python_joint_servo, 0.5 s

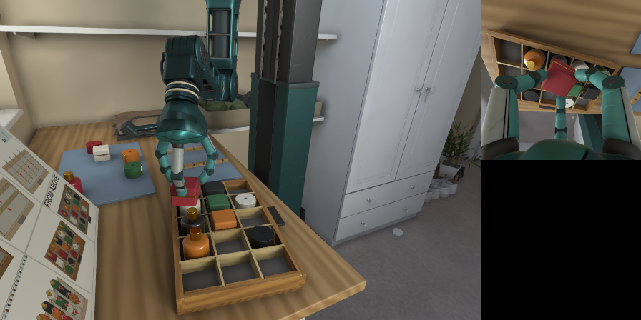R joints -54 -1 120 7 -80 170, 274 283 907, 1 -1 -100, -43 -91 1, 53, tips 0 -34 152, 31 18 152, -31 18 152. Torso joints 749. Base. Camera 382 768 1179, -39 -82 -42, -91 42 3
arm.servo_j([-0.937, -0.017, 2.094, 0.118, -1.396, 2.964])
arm.gripper.move(0.053)
arm.move_thumb(0.000, -0.034, 0.152)
arm.move_index(0.031, 0.018, 0.152)
arm.move_middle(-0.031, 0.018, 0.152)
torso.move(0.749)
base.move(0.000, 0.000, 0.000)

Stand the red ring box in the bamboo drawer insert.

arm.servo_j([-1.191, 0.070, 1.862, 0.126, -1.249, 2.953])
arm.gripper.move(0.039)
arm.move_thumb(0.000, -0.025, 0.149)
arm.move_index(0.017, 0.010, 0.148)
arm.move_middle(-0.018, 0.010, 0.147)
